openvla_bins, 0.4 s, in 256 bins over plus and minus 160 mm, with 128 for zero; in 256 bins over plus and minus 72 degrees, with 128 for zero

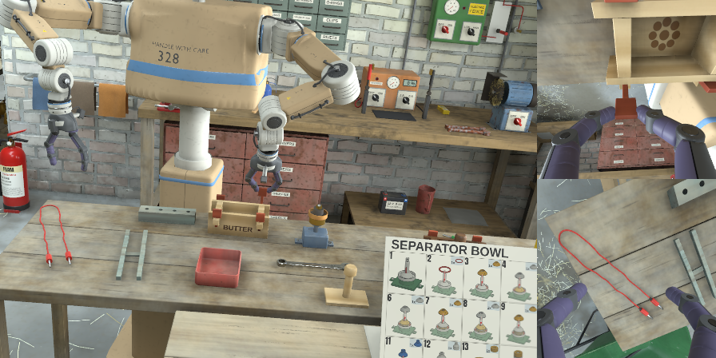R -558 -44 1584, 1 93 37, 91 15 -39, 93, tips 0 -55 146, 0 55 146. L -17 30 1745, -9 67 74, -99 -10 -3, 20, tips 0 18 146, 0 -19 146. Base. Camera 812, 9 -92 -38

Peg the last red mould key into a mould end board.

128 128 128 128 128 128 189 128 128 128 128 128 128 127 135 131 128 128 128 12 128 128 128 128 128 128 128 128 128
